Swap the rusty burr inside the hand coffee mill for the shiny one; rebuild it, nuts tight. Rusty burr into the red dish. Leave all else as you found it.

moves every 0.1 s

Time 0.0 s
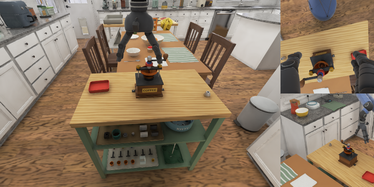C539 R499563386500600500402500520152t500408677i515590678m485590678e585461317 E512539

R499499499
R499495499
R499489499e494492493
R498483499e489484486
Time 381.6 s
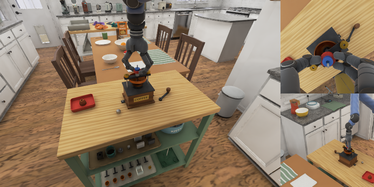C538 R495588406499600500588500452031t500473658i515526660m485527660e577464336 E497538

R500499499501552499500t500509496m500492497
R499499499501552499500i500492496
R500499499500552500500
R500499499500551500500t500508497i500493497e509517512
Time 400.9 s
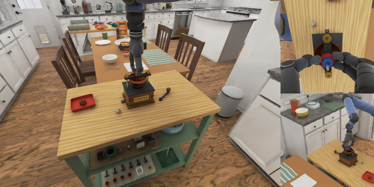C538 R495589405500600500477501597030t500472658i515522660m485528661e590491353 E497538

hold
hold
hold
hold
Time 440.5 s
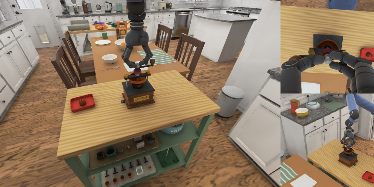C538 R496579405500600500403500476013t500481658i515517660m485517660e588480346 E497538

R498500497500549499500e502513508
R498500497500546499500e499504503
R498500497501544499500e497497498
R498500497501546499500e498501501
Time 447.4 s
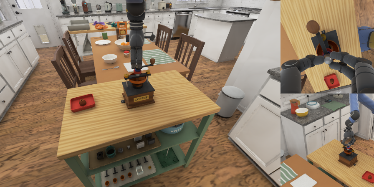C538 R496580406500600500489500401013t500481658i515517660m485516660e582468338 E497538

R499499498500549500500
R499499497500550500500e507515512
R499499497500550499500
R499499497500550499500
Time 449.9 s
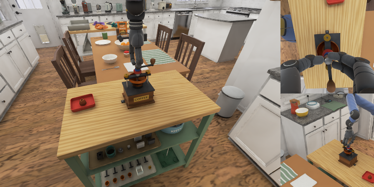C538 R495578405500600500478500598017t500479658i515512656m485524662e588481347 E497538

R502482499t500485500i500520503m500514501e493478486
R502473499t500484507i500531515m500520514e490469478
R508468498t500479517i500524518m500521516e494469475
R517469497t500482517m500513512e504475477
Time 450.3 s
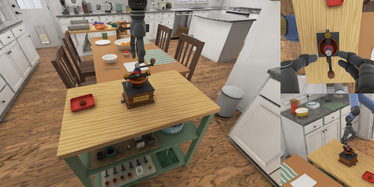C538 R499568404500600500478500597067t500457670i515544673m485548675e585468338 E497538

R529472496i500508507m500506505e511475473
R539474496i500505504e519478472
R543475495i500504502e525486476
R545476494e526491479
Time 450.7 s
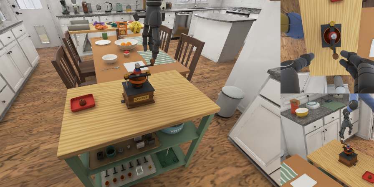C538 R513558403499600500477500597080t500449677i515550678m485551678e594459326 E497538

R543476495t500499500e524492480
R542476495t500499500e522492480
R536479495
R527484496
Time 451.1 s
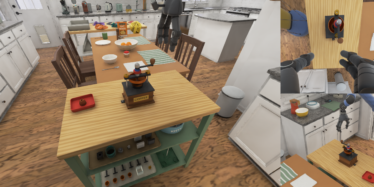C538 R533548401499600500477500597080t500448677i515550678m485551678e604456317 E497538

R517489497
R509494498
R503497499
hold
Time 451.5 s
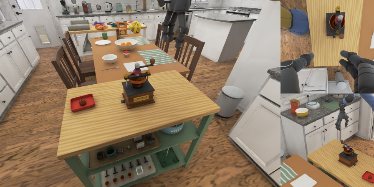C538 R537546401500600500477500597080t500448677i515550678m485551678e607455314 E497538

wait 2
R499498498
hold
R498498498
hold
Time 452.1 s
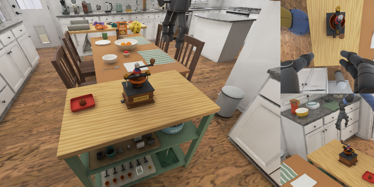C538 R536546401500600500477500597080t500448677i515550678m485551678e606455314 E497538

hold
hold
hold
hold
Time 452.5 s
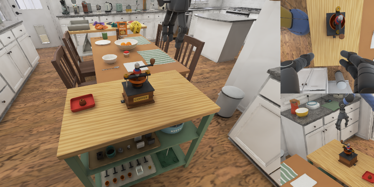C538 R536546401500600500477500597080t500448677i515550678m485551678e606455314 E497538

hold
hold
hold
hold
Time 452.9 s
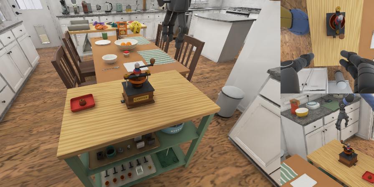C538 R536546401500600500477500597080t500448677i515550678m485551678e606455314 E497538

done
